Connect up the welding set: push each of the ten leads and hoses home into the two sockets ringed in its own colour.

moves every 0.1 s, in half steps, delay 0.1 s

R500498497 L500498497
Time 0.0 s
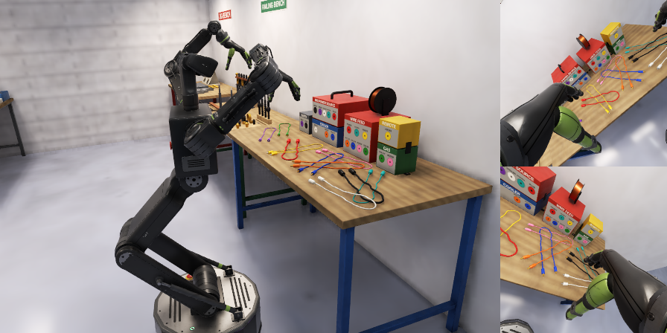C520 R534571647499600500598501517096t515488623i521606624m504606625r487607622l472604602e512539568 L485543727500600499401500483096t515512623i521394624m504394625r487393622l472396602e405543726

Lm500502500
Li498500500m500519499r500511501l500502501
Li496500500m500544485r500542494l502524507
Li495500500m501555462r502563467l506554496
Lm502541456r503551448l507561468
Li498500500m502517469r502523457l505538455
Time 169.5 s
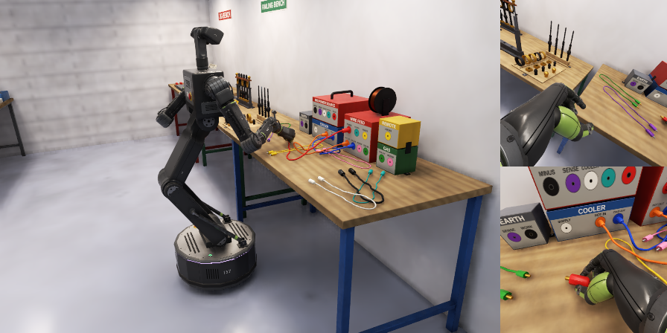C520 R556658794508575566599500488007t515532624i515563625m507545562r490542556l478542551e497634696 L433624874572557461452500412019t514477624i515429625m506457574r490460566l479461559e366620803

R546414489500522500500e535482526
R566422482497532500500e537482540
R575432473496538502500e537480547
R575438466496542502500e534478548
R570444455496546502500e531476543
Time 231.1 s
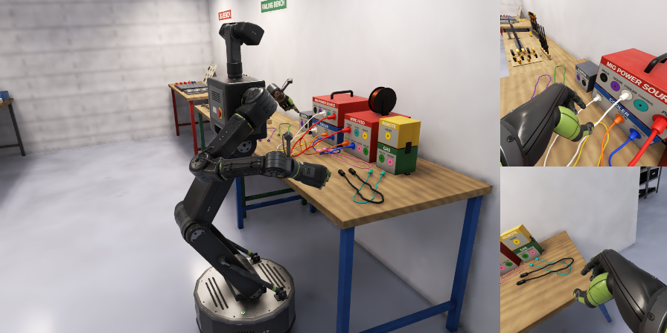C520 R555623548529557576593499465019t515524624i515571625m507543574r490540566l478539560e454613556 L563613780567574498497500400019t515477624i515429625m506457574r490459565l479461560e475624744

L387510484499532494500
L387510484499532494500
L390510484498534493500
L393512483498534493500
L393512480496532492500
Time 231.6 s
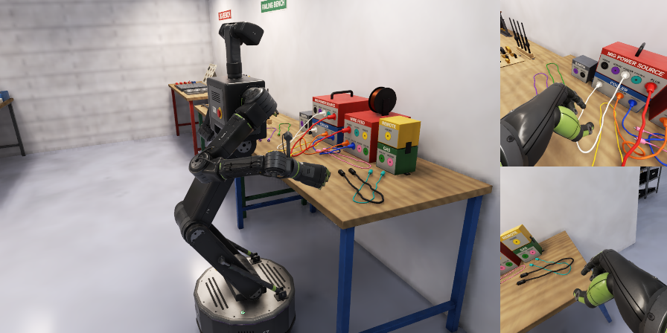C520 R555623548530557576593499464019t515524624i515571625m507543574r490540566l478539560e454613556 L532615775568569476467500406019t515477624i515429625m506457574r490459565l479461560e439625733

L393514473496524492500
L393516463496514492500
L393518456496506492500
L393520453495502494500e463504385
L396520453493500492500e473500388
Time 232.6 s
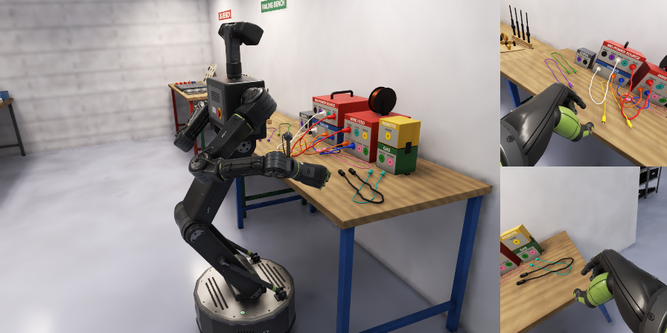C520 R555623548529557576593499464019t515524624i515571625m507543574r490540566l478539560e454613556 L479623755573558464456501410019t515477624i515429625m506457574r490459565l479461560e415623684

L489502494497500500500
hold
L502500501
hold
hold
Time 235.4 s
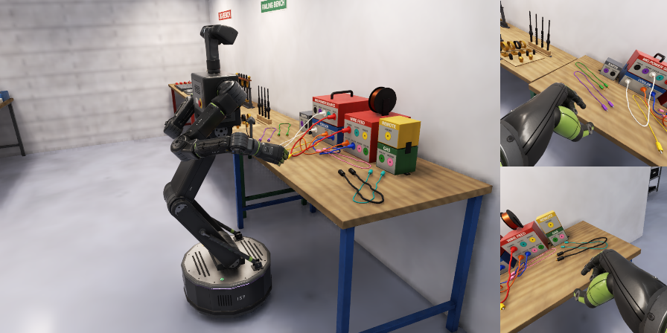C520 R526623611532558575592499462019t515524624i515571625m507543574r490540566l478539560e426613619 L452624819572557461453500412019t515477624i515429625m506457574r490459565l479461560e390623745

B499525499
B499516499
hold
hold
L504498498
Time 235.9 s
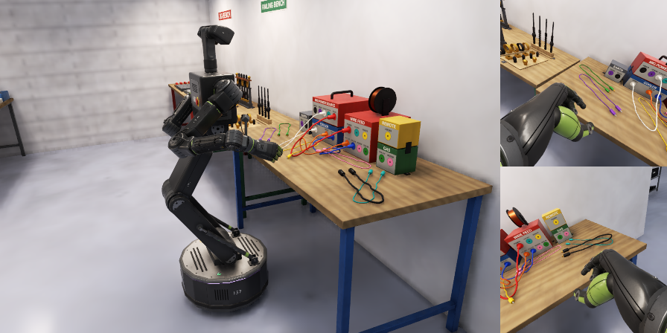C520 R522623619532558575592499462019t515524624i515571625m507543574r490540566l478539560e421613630 L449624827572557461453500412019t515477624i515429625m506457574r490459565l479461560e386623757

hold
hold
R504496505t501498500i500501500
R515496506t501497500i500502500
R536494509497500500500t500497500i500502500
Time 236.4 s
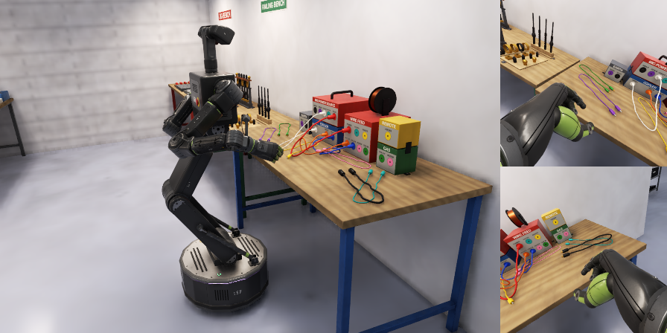C520 R522623619532557575592499462020t515523624i515571625m507543574r490540566l478539560e421613630 L449624827572558461453500412019t515477624i515429625m506457574r490459565l479461560e386623757

R567490514496498502500
R593484522494498505500
R613480529492498504500
R621480532490498503500
R625482533490498503500
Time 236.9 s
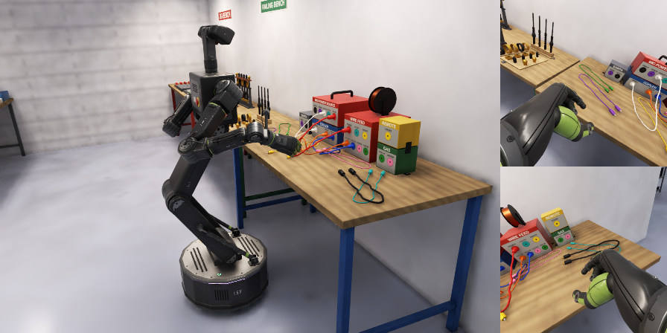C520 R544619625529562573593500464023t515520624i515573625m507543574r490540566l478539560e434614615 L449624827572558461453500412019t515477624i515429625m506457574r490459565l479461560e386623757

R625486533492494504500
R619504534490486503500
R615526536490478503500
R608548535492472501500
R602562533493470500500
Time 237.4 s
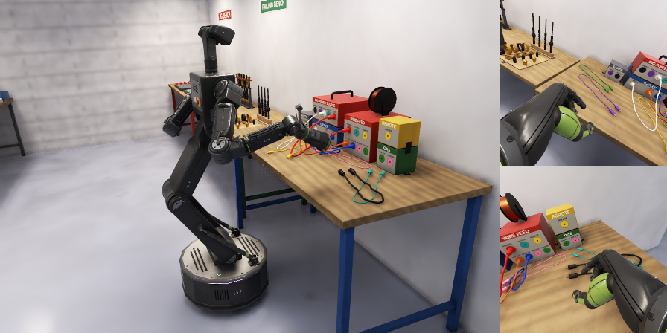C520 R576621634517569571597500477023t515520624i515573625m507543574r490540566l478539560e467611597 L450624827572558461453500412019t515477624i515429625m506457574r490459565l479461560e386623757

R597568534494470501500
R591566535494472501500
R585572533493472500500
R577578534493470500500
R549578534496478499500
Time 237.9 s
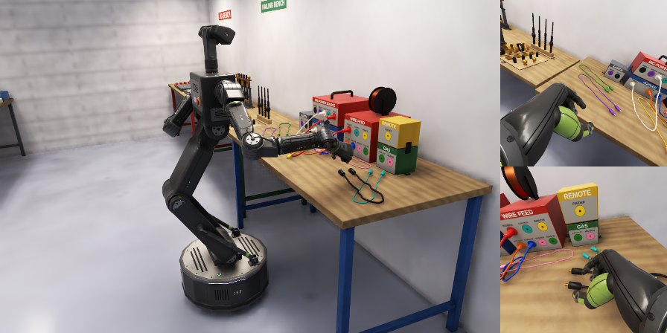C520 R599640642497573568600500504023t515520624i515573625m507543574r490540566l478539560e498609599 L450624827572558461453500412019t515477624i515429625m506457574r490459565l479461560e386623757

R519574529497490498500
R500560520
R498536513
R498516506
R500506503
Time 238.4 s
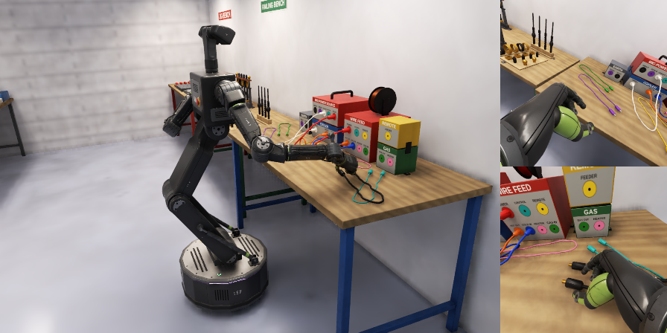C520 R603655646493574566599500511023t515520624i515573625m507543574r490540566l478539560e508615609 L449624827572558461453500412019t515477624i515429625m506457574r490459565l479461560e386623756

hold
hold
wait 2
R499498502
hold
R499498502
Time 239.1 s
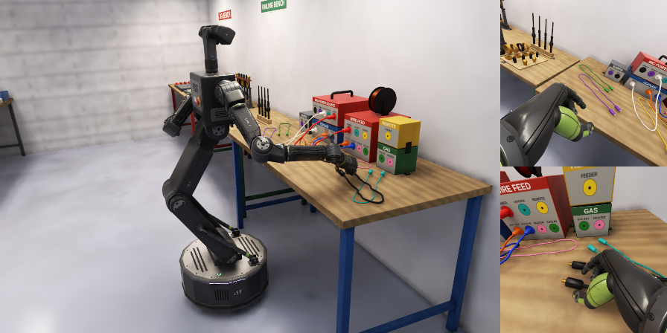C520 R603656646493574566599500511023t515520624i515573625m507543574r490540566l478539560e508616609 L450624827572558461453500412019t515477624i515429625m506457574r490459565l479461560e386623756

hold
hold
Rt500503500i500497500
R502500504t500507499i500493499l501500499
R501502508500498500500t500502500i500498500l501500500
R502504511t501510498i501491498m500500499r500500499l500500499
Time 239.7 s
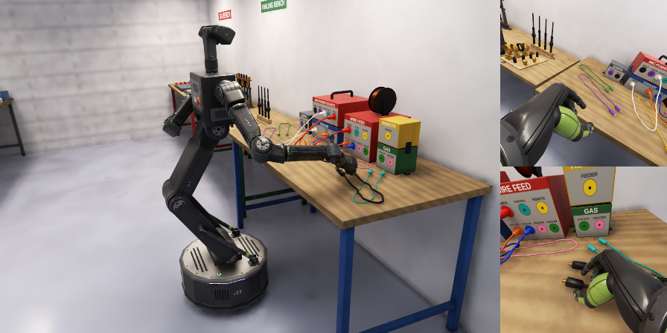C520 R603656647493574566599500511017t515524624i515569625m507543574r490540566l479539560e508616609 L450624827572558461453500412019t515477624i515429625m506457574r490459565l479461560e386623756

R502504511t500499501i500501501m499500500r500501500l500499500
R503504510r500500501
R501506508502498501500i499504501m500500501r500500501
R501508508
R501508508l500501500
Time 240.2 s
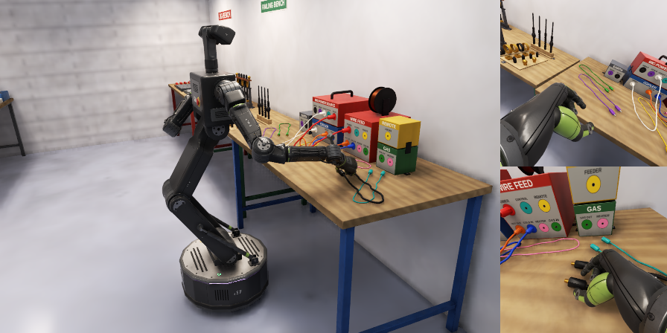C520 R603658649492574567599500512017t515524625i515569626m506543574r490540566l479538560e509617611 L450624827572558461453500412019t515477624i515429625m506457574r490459565l479461560e386623756

R501508506
R500510503
R499510502
R499508502
R500508503
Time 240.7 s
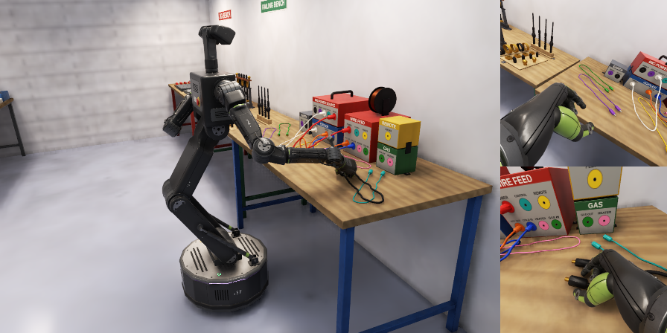C520 R603660650492574567599500513018t515524625i515569626m506543574r490540566l478539560e509618612 L450624827572558461453500412019t515477624i515429625m506457574r490459565l479461560e386623756

R500510503
R500510503
R502510501
R500498500i500501500
hold
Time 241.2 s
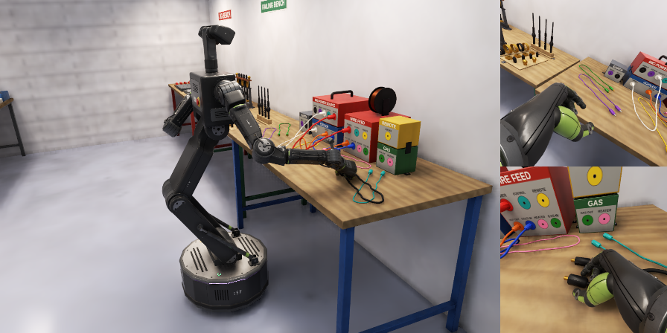C520 R604662650492574567599500512018t516524625i516568625m506543574r490540566l478539560e509619614 L449624827572558461453500412019t515477624i515429625m506457574r490459565l479461560e386623756

hold
hold
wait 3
R502496501t500506500i500495500
hold
Rt500506500i500495500
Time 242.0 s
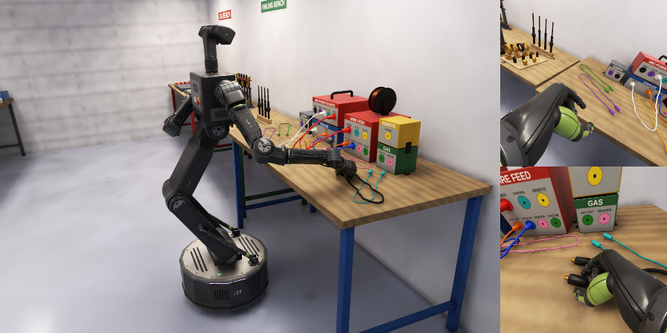C520 R603662650492574567599500512017t515525625i515569626m506543574r490540566l478539560e509618613 L450624827572558461453500412019t515477624i515429625m506457574r490459565l479461560e386623756

Rt500505500i500494500
Rt500506500i500494500
Rt500508498i501492498m500500499r500500499
Rt502523491i504478491m500500497r500500497l501500498
Rt504537482i507465481
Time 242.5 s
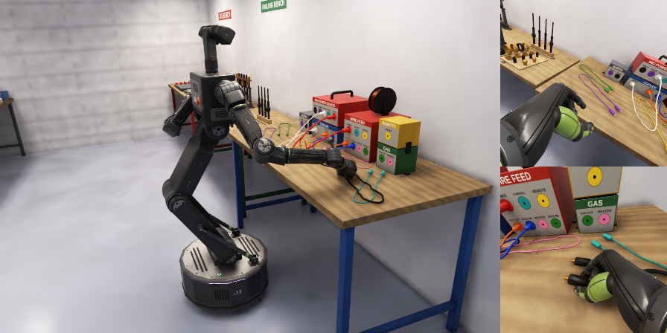C520 R604661650492574567599500512008t515530625i515564626m506543574r490540566l478539560e509618613 L450624827572558461453500412019t515477624i515429625m506457574r490459565l479461560e386623756

Rt505540479i507462479m500500497r500500497l501500497
Rt505541479i507461478m500500497r500500497
Rm500500497r500500497l500500498
Rt506540479m500500497r500500497l500500498
Rm500500497r500500497l500500498
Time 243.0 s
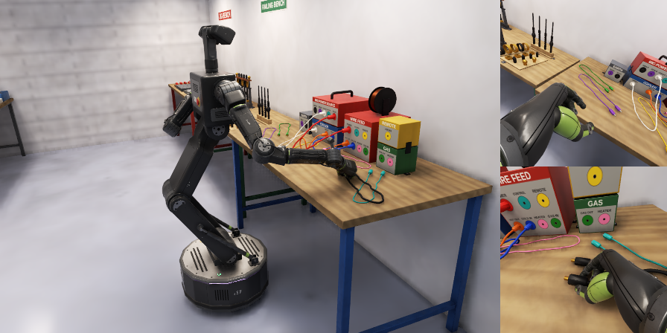C520 R603661650492574567599500512006t515532624i516562625m507544569r490540561l479540556e509618613 L450624827572558461453500412019t515477624i515429625m506457574r490459565l479461560e386623756

R499496502
R499484502m500500497r500501497l500501498
R501466498497502500500
R498442493497510500500m500500497l500501498
R491422488497522500500
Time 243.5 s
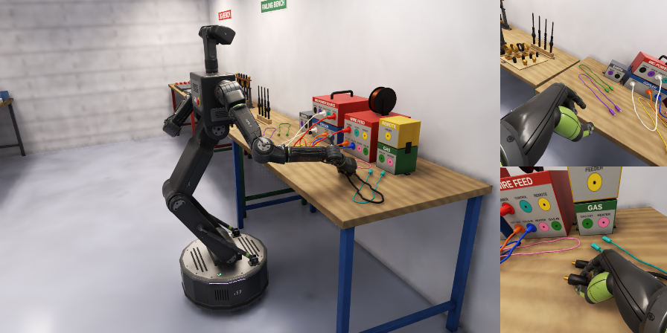C520 R603657650492575566599500511006t515533624i516563625m507544565r490541557l478540553e508617611 L450624827572558461453500412019t515477624i515429625m506457574r490459565l479461560e386623756

R483418480497538500500m500501498r499501499l500501499
R475424477496550499500e436466445
R471428479497556500500e438486466
R474430478496560502500r500502499e450508490
R475432477496562502500
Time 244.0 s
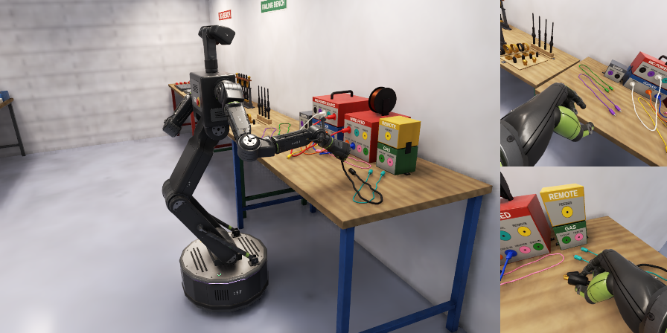C520 R598637644519577561596500471006t515533624i516563625m507545563r490542556l478542551e495609598 L449624827572558461453500412019t515477624i515429625m506457574r490459565l479461560e386623756

R475434477496564502500
R475436477496564505500
R475436477496564505500
R475438477498562503500
R477442481499558504500e554492510
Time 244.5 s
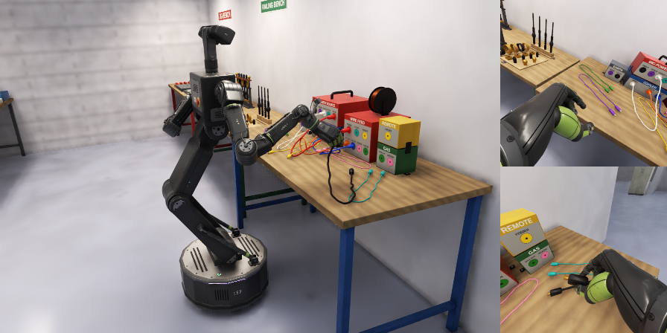C520 R592619636547579539564499423006t515533624i516563625m507545563r490543556l478542551e492615602 L449624827572558461453500412019t515477624i515429625m506457574r490459565l479461560e386623757

R481450486500550507500e561482508
R487460488498542506500
R492472491499530504500
R494482495499518504500
hold
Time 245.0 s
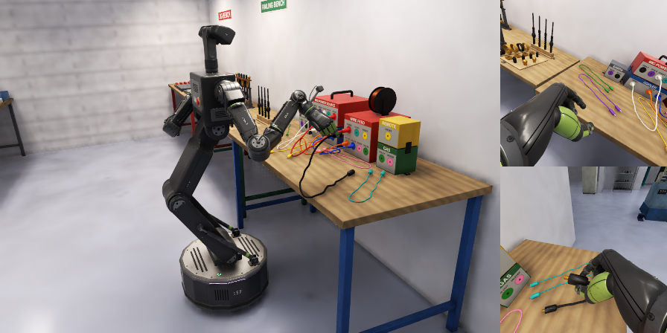C520 R587608631557581518530500405006t515533624i516563625m507545563r490543556l478542551e504613605 L450624827572558461453500412019t515477624i515429625m506457574r490459565l479461560e386623756

hold
hold
R502498501
hold
hold
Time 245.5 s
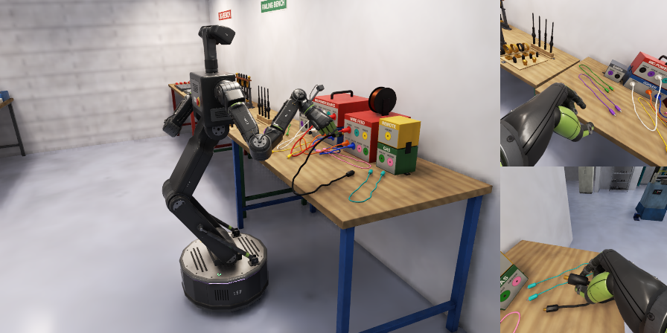C520 R587608631556581517528500404006t515533624i516563625m507545563r490543556l478542551e506612605 L449624827572558461453500412019t515477624i515429625m506457574r490459565l479461560e386623756

hold
R502500504
hold
Rt507539480i508461478
hold
hold
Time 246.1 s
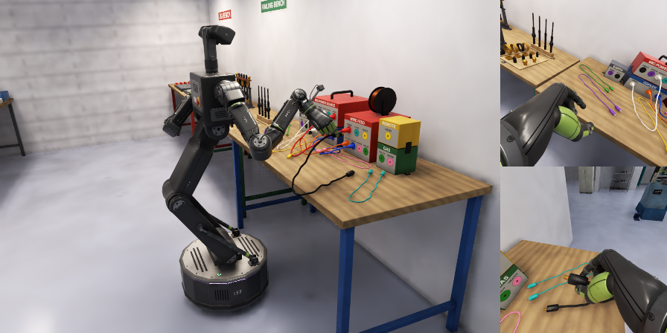C520 R587608631556581517528500404006t515533624i516563625m507545563r490543556l478542551e506612605 L449624827572558461453500412019t515477624i515429625m506457574r490459565l479461560e386623756

hold
hold
B500503501
B500509505
B499517510
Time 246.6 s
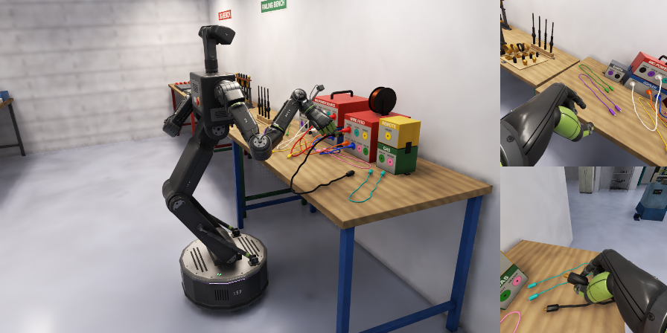C520 R587608632556581517529500404006t518532624i515562625m507545563r490543556l478542551e506612606 L449623827572558461453500412019t515477624i515429625m506457574r490459565l479461560e386623757

B499525514
B499533518
Rt503539479 B498540523
R500498503499502502500 B498546526
R500498500 B497552529
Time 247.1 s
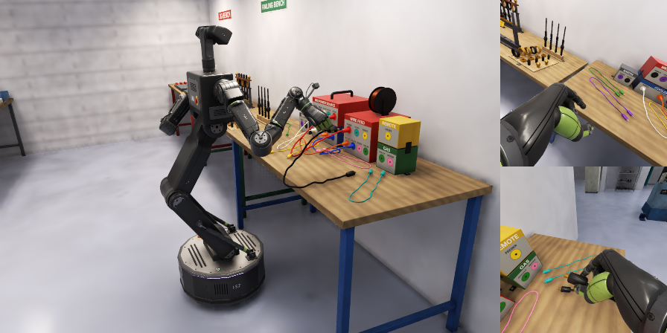C520 R586608654555581520534500406006t518533624i515563625m507545563r490543556l478542551e507612623 L437624841574558466458500409019t515477624i515429625m506457574r490459565l479461560e377623767

B497557532
B496560534
B496563536
Rt502538480 B496566537
B497567538
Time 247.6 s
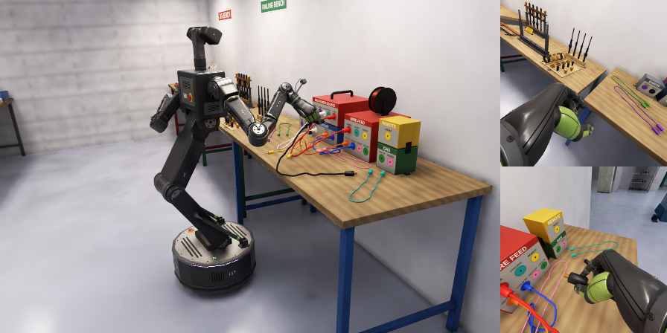C520 R579608699552581526545500411006t517533624i515563625m507545563r490543556l478542551e504612659 L408624867578558475470500405019t515477624i515429625m506457574r490459565l479461560e358623786

B496567537
B496565537
B496563536
B497561535
B497557532
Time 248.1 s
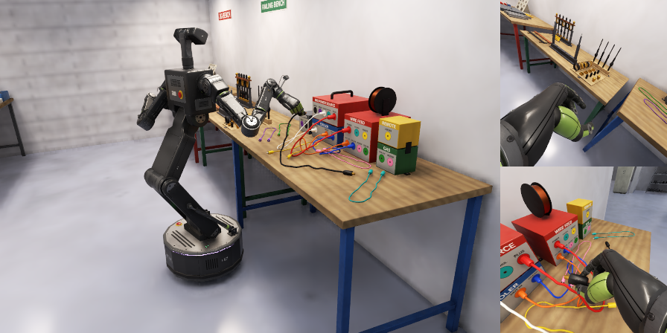C520 R564608751548582533557500418006t515533624i515563625m507545563r490543556l478542551e496612700 L371624892581558486483500401019t515477624i515429625m506457574r490459565l479461560e333623805

B497552529
B498546526
B498540523
B498533519
Rt508538481 B499526514
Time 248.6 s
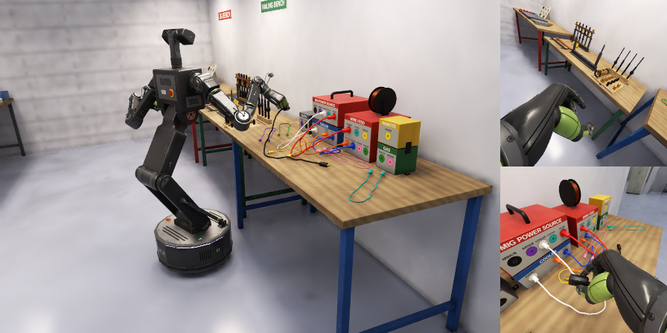C520 R548608788544581538565500424006t513533624i515563625m507545563r490543556l478542551e486612730 L341624908582557495494500400019t515477624i515429625m506457574r490459565l479461560e313623817

B500518510
B500510506
hold
hold
hold
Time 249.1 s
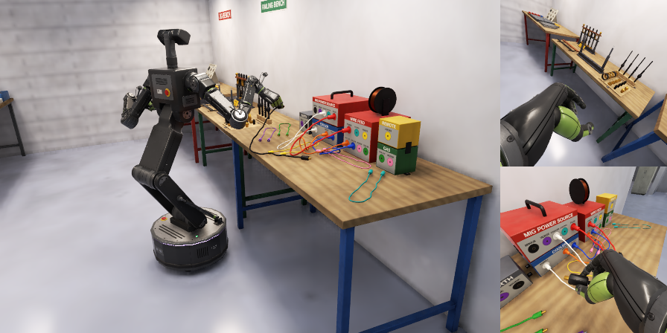C520 R542608799543581539568500427006t514533624i515563625m507545563r490543556l478542551e482612740 L331624912582557498497500400019t515477624i515429625m506457574r490459565l479461560e306623821

hold
hold
hold
hold
hold
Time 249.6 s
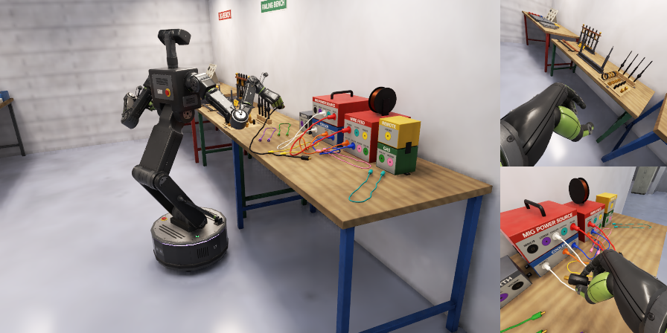C520 R542608799542581540568500427006t514533624i515563625m507545563r490543556l478542551e482612739 L331624912582558498497500400019t515477624i515429625m506457574r490459565l479461560e306623821

R502500501500500500500
hold
R505500504500502500500
R513500510500506500500
R531506518499514502500
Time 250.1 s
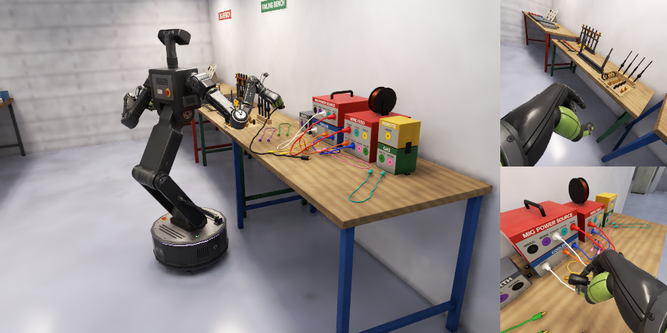C520 R543608799543581539567500426006t514533624i515563625m507545563r490543556l478542551e482612740 L331624912582558498497500400019t515477624i515429625m506457574r490459565l479461560e306623821

R554514528499524502500
R573518536498530499500
R582520541498534499500
R586522541500534497500
R586526541500530497500
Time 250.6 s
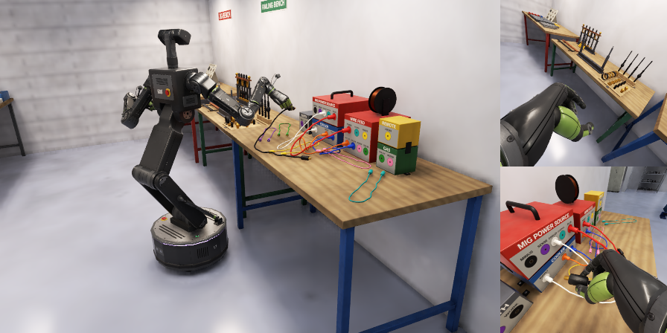C520 R561613806551581527546500411006t514533624i515563625m507545563r490543556l478542551e490612757 L332624912582558498497500400019t515477624i515429625m506457574r490459565l479461560e306623821

R579528538498522499500e525482578
R566528529
R551520518
R533510512
R520500507
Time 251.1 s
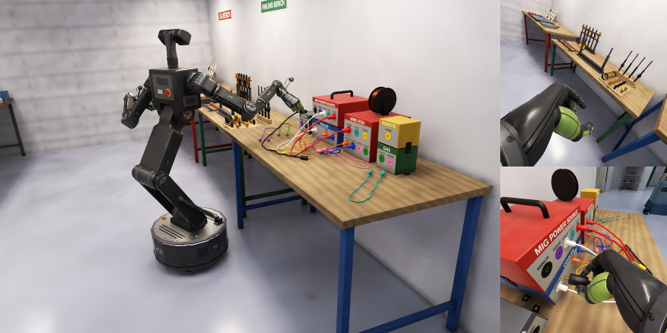C520 R579620814555581519534499406006t514533624i515563625m507545563r490543556l478542551e496608775 L332624912582558498497500400019t515477624i515429625m506457574r490459565l479461560e306623821

hold
hold
Rt508538480i509460477
hold
hold
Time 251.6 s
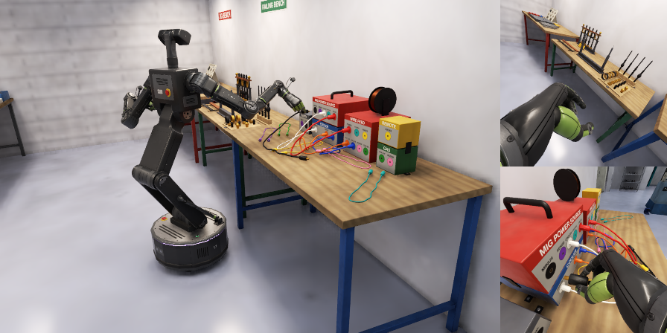C520 R581620814555581520534500406006t515533624i515563625m507545563r490543556l478542551e496607777 L332624912582558498497500400019t515477624i515429625m506457574r490459565l479461560e306623821

hold
hold
R498498499
hold
hold
hold
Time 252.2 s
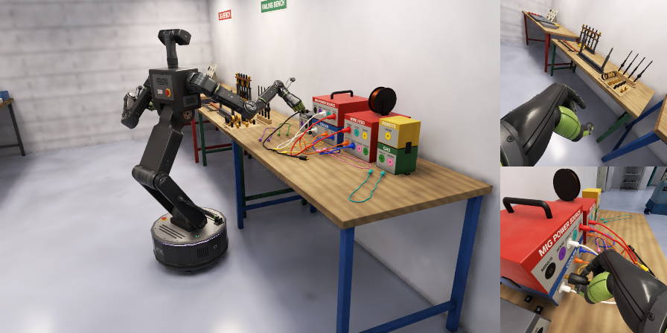C520 R581620814555581520534500406006t516533624i515563625m507545563r490543556l478542551e496607777 L332624912582558498497500400019t515477624i515429625m506457574r490459565l479461560e306623821

R503498502
R509498504
R520496507
R527496507501502498500
R527498507
R524498508t505538481
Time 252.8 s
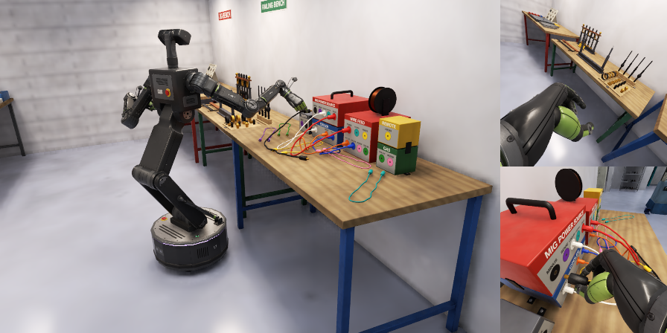C520 R585619815555581520534500406006t516533624i515563625m507545563r490543556l478542551e497605780 L332624912582558498497500400019t515477624i515429625m506457574r490459565l479461560e306623821

R515496506
R508496503
R503496502
hold
hold
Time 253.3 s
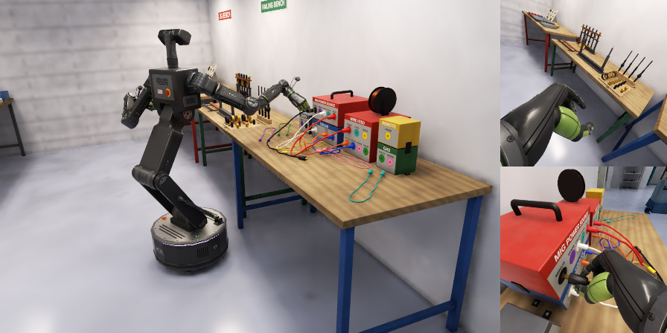C520 R589619816556581520533500406006t516533624i515563625m507545563r490543556l478542551e498603783 L332624912582558498497500400019t515477624i515429625m506457574r490459565l479461560e306623821

hold
hold
hold
R501498498
R502498497
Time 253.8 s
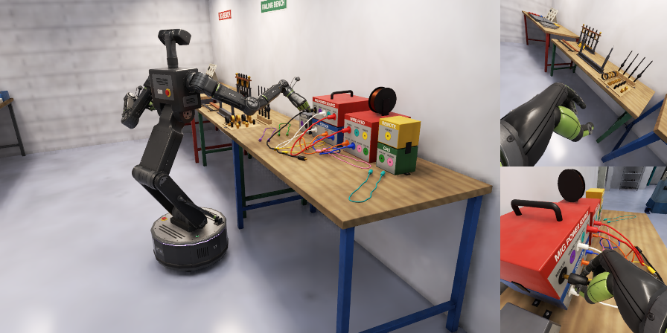C520 R589619817556581520533500406006t516533624i515563625m507545563r490543556l478542551e498603783 L332624912582558498497500400019t515477624i515429625m506457574r490459565l479461560e306623821

R504498498
R504498501
R505498504
hold
R503496502
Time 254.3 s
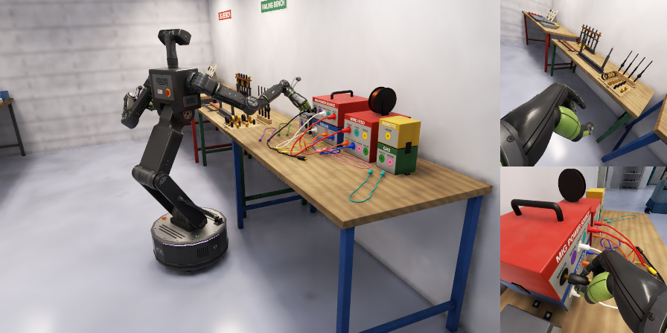C520 R590620816556581520533500406006t516533624i515563625m507545563r490543556l478542551e498602784 L332624912582558498497500400019t515477624i515429625m506457574r490459565l479461560e306623821

hold
hold
hold
R497498500
R494498498
